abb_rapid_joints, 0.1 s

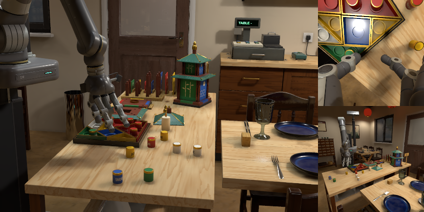R joints 6 26 12 128 -2 26 13, 479 68 101, 4 12 -99, 95 -32 0, 45, tips 0 -35 176, 30 117 163, 0 33 178, -30 118 162. Torso joints 817. Base. Camera 1417 -949 515, -54 80 -25, 83 56 2
MoveAbsJ [5.6,26.5,11.5,128.5,-2.4,26.4,12.7], vmax, fine, tool0;
g_MoveTo 45.2;
Set_thumb [0.0,-35.2,175.7];
Set_index [30.3,117.2,163.5];
Set_middle [0.0,33.2,177.9];
Set_ring [-30.3,118.1,162.3];
Set_torso [817.1];
Set_base [0.0,0.0,0.0];

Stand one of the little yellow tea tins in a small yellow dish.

MoveAbsJ [-0.2,30.4,5.6,119.7,-5.6,32.2,19.1], vmax, fine, tool0;
Set_thumb [0.0,-35.5,175.7];
Set_index [30.3,124.0,157.8];
Set_middle [0.0,32.8,177.9];
Set_ring [-30.3,124.1,157.3];
Set_base [-0.2,0.0,0.0];
